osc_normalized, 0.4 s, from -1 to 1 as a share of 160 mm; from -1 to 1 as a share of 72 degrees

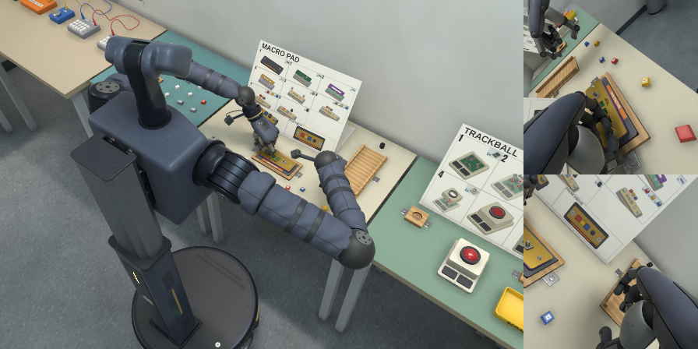R 443 -297 72, 0 0 -100, 97 22 0, 32, tips 15 14 108, 16 79 109, 6 43 74, -10 40 66, -21 39 59. L 453 -34 18, 1 1 -100, 9 100 1, 3, tips 19 -33 106, 18 -60 107, 6 -44 65, -10 -41 58, -21 -40 53. Base. Camera -413 -671 1236, 50 37 -78, 59 -80 -1

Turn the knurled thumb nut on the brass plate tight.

[0.000, 0.000, 0.000, 0.000, 0.000, 0.000, 0.34, 0.000, 0.000, 0.000, 0.000, 0.000, 0.000, 0.000, 0.000, 0.000, 0.000, 0.000, 0.000, 0.000, 0.000, 0.000, -0.015, -0.014, 0.001, -0.001, 0.005, -0.581, 1.00, -0.001, 0.006, 0.003, 0.000, -0.006, 0.007, 0.000, -0.006, -0.003, -0.006, -0.004, -0.007, -0.002, -0.006, -0.006, 0.000, 0.000, 0.000]
